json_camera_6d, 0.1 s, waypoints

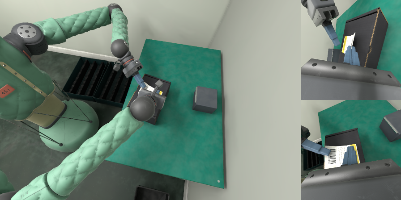R 33 -36 683, 29 -32 90, 92 34 -17, 0. L -38 -73 713, 52 84 15, -54 19 82, 0. Base. Camera 733, 1 -47 -88
{"right": {"position": [0.033, -0.036, 0.683], "rotation": [0.254, -0.882, -0.397, 0.924, 0.343, -0.171], "gripper": 0.000}, "left": {"position": [-0.038, -0.073, 0.713], "rotation": [-0.662, 0.508, -0.551, -0.540, 0.186, 0.821], "gripper": 0.000}, "base": [0.000, 0.000, 0.000]}

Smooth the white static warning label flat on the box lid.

{"right": {"position": [0.033, -0.034, 0.687], "rotation": [0.254, -0.882, -0.397, 0.923, 0.344, -0.174], "gripper": 0.000}, "left": {"position": [-0.038, -0.073, 0.713], "rotation": [-0.662, 0.508, -0.551, -0.540, 0.186, 0.821], "gripper": 0.000}, "base": [-0.001, 0.000, 0.000]}
